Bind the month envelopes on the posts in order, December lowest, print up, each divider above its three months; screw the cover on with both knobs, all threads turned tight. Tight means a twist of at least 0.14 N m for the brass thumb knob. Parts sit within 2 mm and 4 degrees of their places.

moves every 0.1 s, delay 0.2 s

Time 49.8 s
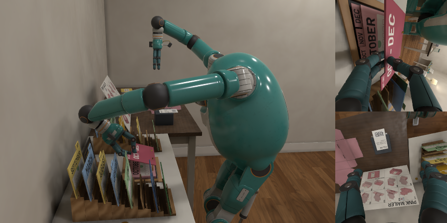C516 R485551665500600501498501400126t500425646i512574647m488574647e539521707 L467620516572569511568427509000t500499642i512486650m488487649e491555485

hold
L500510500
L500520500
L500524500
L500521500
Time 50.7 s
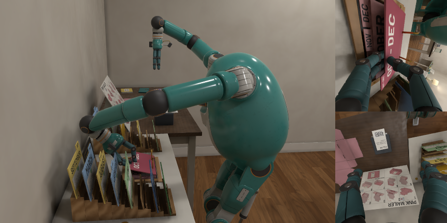C516 R485551665500600501498501400126t500425646i512574647m488574647e539521707 L467630516572569511568427509000t500499642i512486650m488487649e490561488

Lt500504500i500492500m500492500
Lt500507500i500489500m500489500
Lt500509500i500490499m500490499
Lt500505501i500488500m500488500
Lt500499500i500489500m500490500
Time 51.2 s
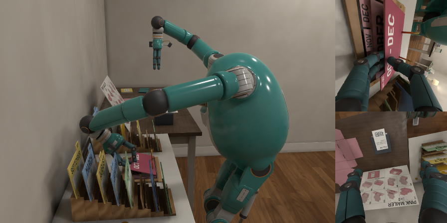C516 R485551665500600501498501400126t500425646i512574647m488574647e539521707 L467630516572569511568428509003t500502641i512481650m488481649e490561488

Lt500496500i500493501m500494501
Lt500496500i500498501
hold
hold
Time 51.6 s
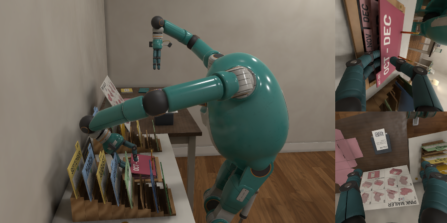C516 R485551665500600501498501400126t500425646i512574647m488574647e539521707 L467630516572569511568428509018t500505642i512469650m488470649e490561488

hold
hold
L490495498500500502500
L481489495499500505500
L480478489498500510500
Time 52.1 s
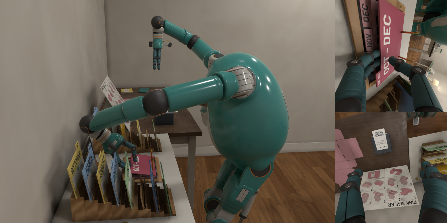C516 R485551665500600501498501400126t500425646i512574647m488574647e539521707 L467630516571569511568428509016t500502642i512469650m488469649e490561488

L483468481498500515500i500499498m500499499
L486462475498500518500i500499497m500499498e514459465
L488461474498500518500i500498497e518460466
L489460475498500518500m500499498e520464469
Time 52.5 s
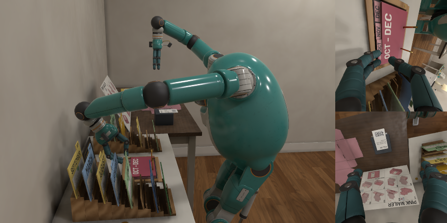C516 R485551665500600501498501400126t500425646i512574647m488574647e539521707 L458619510558581509580441511016t500502642i512469649m488469649e491553484

L489461475497501518500m500499499
L488461474497501518500
L488464472498500518500
L486467469498500518500
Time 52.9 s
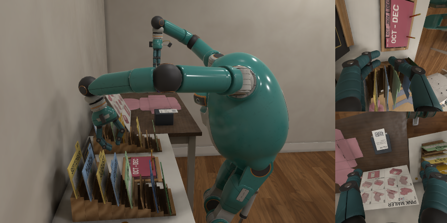C516 R485551665500600501498501400126t500425646i512574647m488574647e539521707 L453602499534594505593466512017t500502642i512468647m488468647e500537470

L484471466498500518500
L483478464498500518500
L482486461497500518500
L481494459497500518500
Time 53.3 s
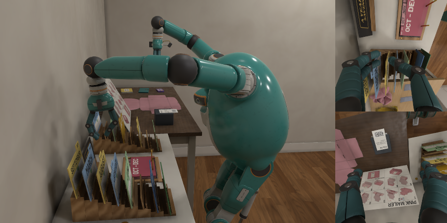C516 R485551665500600501498501400126t500425646i512574647m488574647e539521707 L446588484507600502599493512017t500502642i512468647m488468647e511528460

L480499457498500518500
L479502457498500515500
L480504459498500512500e508501494
L484505467499500507500
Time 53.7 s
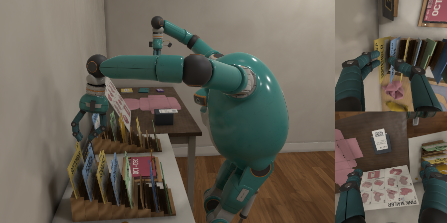C516 R485551665500600501498501400126t500425646i512574647m488574647e539521707 L437586466481598498597519512017t500502642i512467647m488468647e520528453

L488504477
L493503489
L498501497
hold
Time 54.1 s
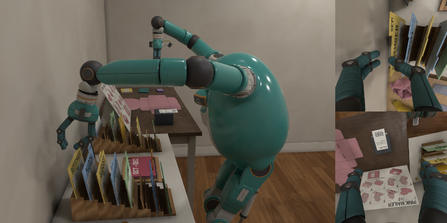C516 R485551665500600501498501400126t500425646i512574647m488574647e539521707 L430588453473596497595527511017t500502642i512467647m488468647e521529452

hold
hold
hold
L501507500
L503514500500500501500
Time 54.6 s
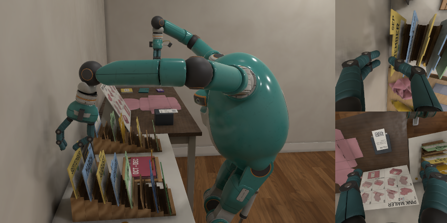C516 R485551665500600501498501400126t500425646i512574647m488574647e539521707 L430588453473596497595527511017t500502642i512467647m488468647e521529452

L504519499
L504520499
L504518500
L503515501
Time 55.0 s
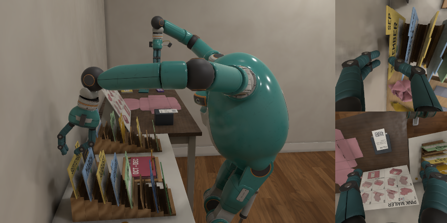C516 R485551665500600501498501400126t500425646i512574647m488574647e539521707 L431593453472596497595528511017t500502642i512467647m488468647e522531451

L501508500
hold
L500500500
hold
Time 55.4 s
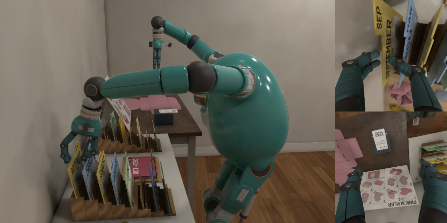C516 R485551665500600501498501400126t500425646i512574647m488574647e539521707 L432599453472596497595528511017t500502642i512467647m488468647e523533450

Lt500495497i500510500m500509500
Li500510502m500510502
Li500510502m500510502
Li500511501m500511501
Li500514498m500513498
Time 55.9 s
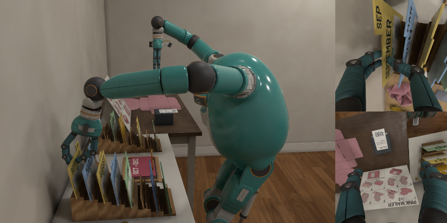C516 R485551665500600501498501400126t500425646i512574647m488574647e539521707 L432599453472596497595528511006t500498640i512475648m488475648e523533450

Li500513498m500513498
Lt500499499i500514497m500514497
Li500516495m500515496
Lt500496499i500516494m500515495
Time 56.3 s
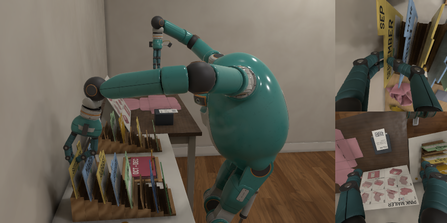C516 R485551665500600501498501400126t500425646i512574647m488574647e539521707 L432599453472596497595528511000t500499640i512485649m488485648e523532450

Lt500494498
Lt500491498
Lt500488496
hold
L501501500
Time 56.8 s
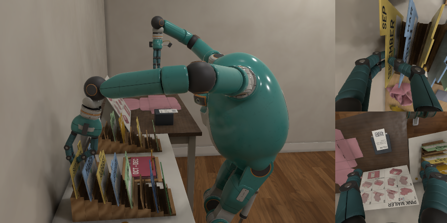C516 R485551665500600501498501400126t500425646i512574647m488574647e539521707 L432599453471596497595529511000t500500641i512487649m488487649e523532450

L499492500
L496480501
L493467507
L491459514
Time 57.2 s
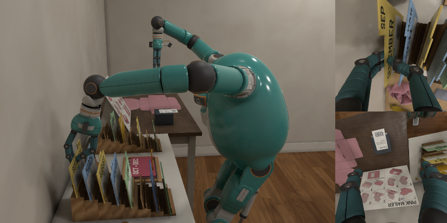C516 R485551665501600501498501400126t500425646i512574647m488574647e539521707 L432596453472596497595528511000t500499642i512486649m488486649e523532450

L490457521499500499500
L491458525500500497500
L495462532501500492500
L502469537501500487500
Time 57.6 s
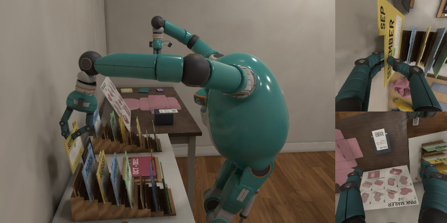C516 R485551665500600501498501400126t500425646i512574647m488574647e539521707 L428579460473596496596527511000t500499642i512486649m488486649e519528454

L512480541501500485500e479486525
L520491542501500484500
L526500542501500483500
L528504541502500484500
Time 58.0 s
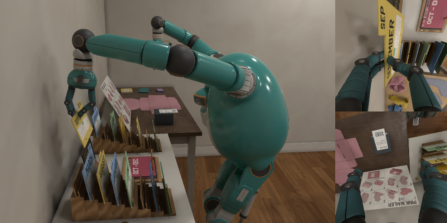C516 R485551665501600501498501400126t500425646i512574647m488574647e539521707 L431568476491600498599509512000t500499642i512486649m488486649e509522464

L528507540502500484500
L529508540502500483500
L528509540502500483500
L527512539502500483500
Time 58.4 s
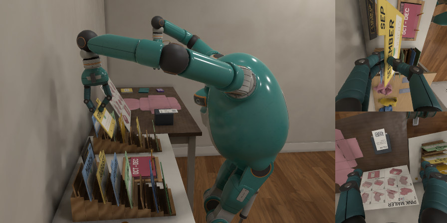C516 R485551665500600501498501400126t500425646i512574647m488574647e539521707 L443569494516599501598484512000t500499642i512486649m488486649e505522469

L525521536502500483500e489509513
L522530531502500484500
L515539522502500484500
L509547514502500483500
